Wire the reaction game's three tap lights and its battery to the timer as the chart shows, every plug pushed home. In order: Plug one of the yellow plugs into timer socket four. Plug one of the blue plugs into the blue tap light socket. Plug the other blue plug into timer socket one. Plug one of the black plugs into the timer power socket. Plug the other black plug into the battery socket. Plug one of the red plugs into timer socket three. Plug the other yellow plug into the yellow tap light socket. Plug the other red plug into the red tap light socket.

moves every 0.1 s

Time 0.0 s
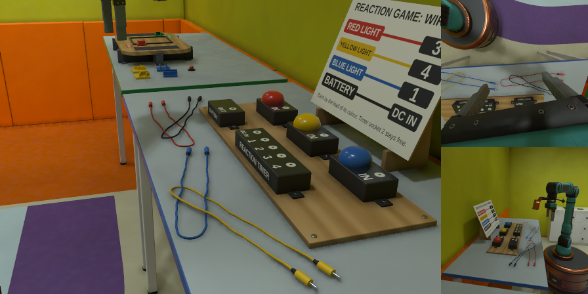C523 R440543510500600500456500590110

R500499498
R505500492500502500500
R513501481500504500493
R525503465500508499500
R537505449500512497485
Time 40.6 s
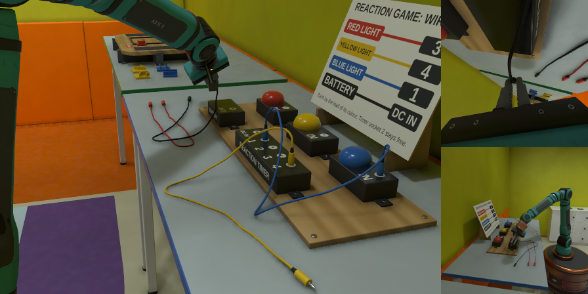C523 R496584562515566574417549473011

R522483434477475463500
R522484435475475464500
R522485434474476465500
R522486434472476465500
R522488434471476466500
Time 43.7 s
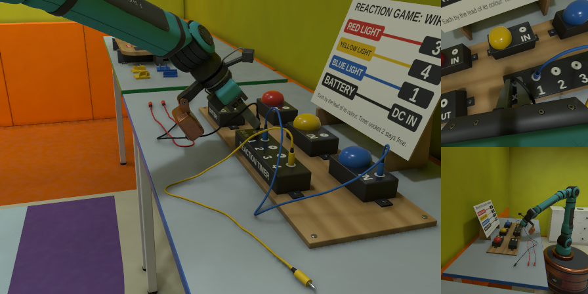C523 R521589490563577513521500402011

hold
hold
R500504499
R500506499
R500507499
R500508499
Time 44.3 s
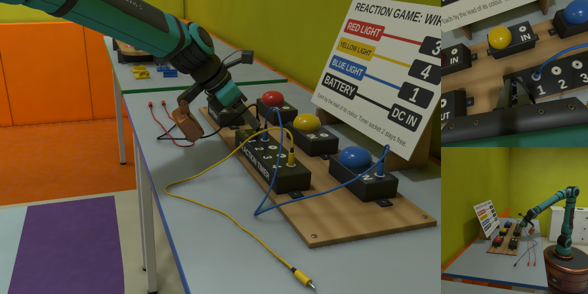C523 R521590490563577513520500402011

R500508499
R500508499
hold
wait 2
R500501499
R500499499
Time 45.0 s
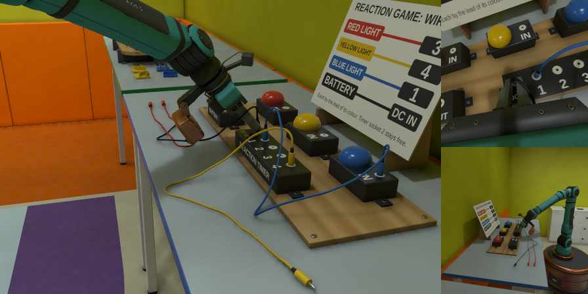C523 R521591490563577513520500402011

R500498499
R500497499
hold
hold
hold
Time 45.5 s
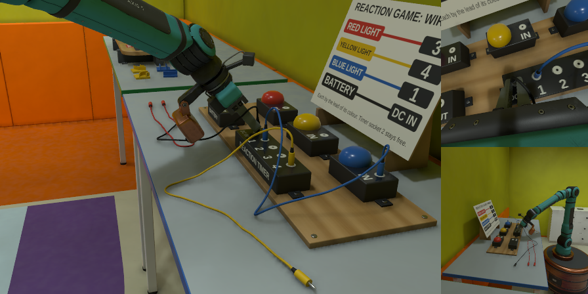C523 R521591490562577513520500402011

R500497499501500499516
hold
hold
R499499499
hold
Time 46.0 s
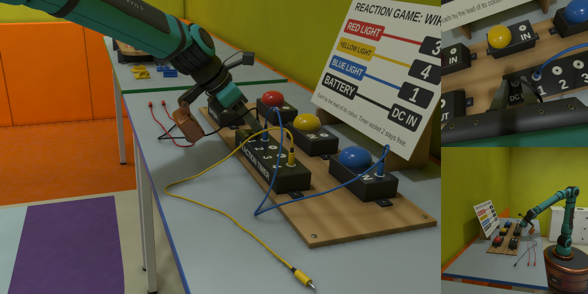C523 R521591490562577513520500402027

hold
R499499499
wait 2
R493487500502499499500
R485474504505499498500
R475458516511499500500
R467449530518501503500
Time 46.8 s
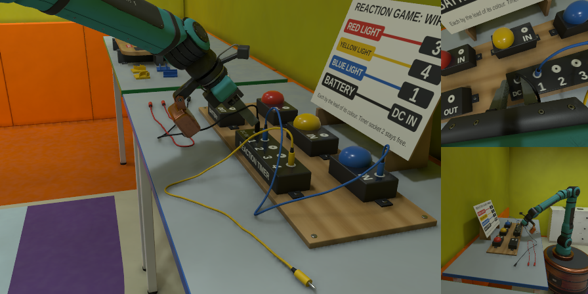C523 R518585491563576517521504402027

R465449545526505510500
R465455555531509516500
R468464561534513523500
R470472565535516528500
R472478567535517531500
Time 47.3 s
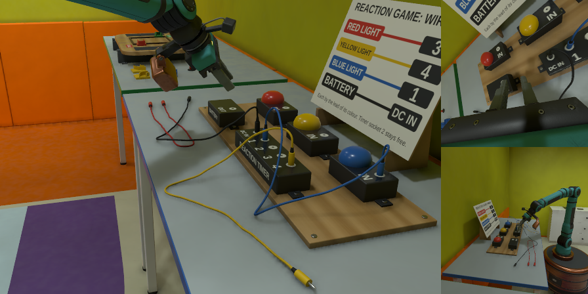C523 R505569511551577538504542409027

R472484569534518533500
R473488570532518535500
R473492570530518537500
R474497570528519538500
R475501570526519539500
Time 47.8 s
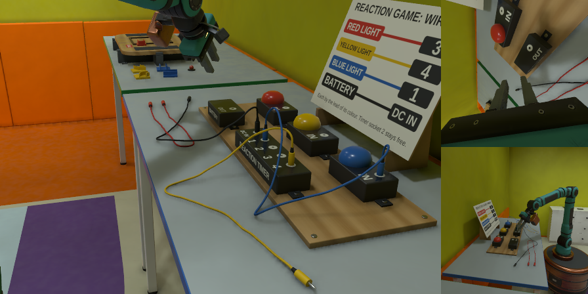C523 R495565537528575560459566437027

R475505570524519540500
R475509569522519541500
R476513568520519542500
R477516567518520542500
R477523567515520542500
